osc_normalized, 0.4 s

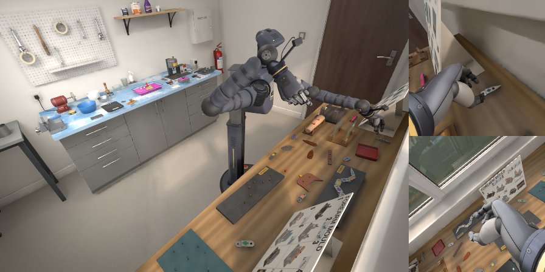R 315 -476 488, 61 47 -64, 30 -88 -36, 25, tips 15 19 124, 15 74 125, 6 44 75, -10 40 66, -21 39 60. L 774 111 58, 35 -26 -90, -59 -81 0, 18, tips 15 -24 124, 15 -69 125, 6 -44 74, -10 -40 66, -22 -39 59. Base. Camera 286 -1259 824, -40 72 -56, 90 43 -9

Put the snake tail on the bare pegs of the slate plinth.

[0.000, 0.000, 0.000, 0.000, 0.000, 0.000, 0.48, 0.000, 0.000, 0.000, 0.000, 0.000, 0.000, 0.000, 0.000, 0.000, 0.000, 0.000, 0.000, 0.000, 0.000, 0.000, 0.077, -0.058, -0.095, 0.000, 0.001, 0.044, 0.77, 0.004, -0.044, -0.009, 0.005, 0.043, -0.007, 0.004, 0.000, -0.006, 0.000, 0.000, 0.000, 0.000, 0.000, 0.000, 0.000, 0.000, 0.000]
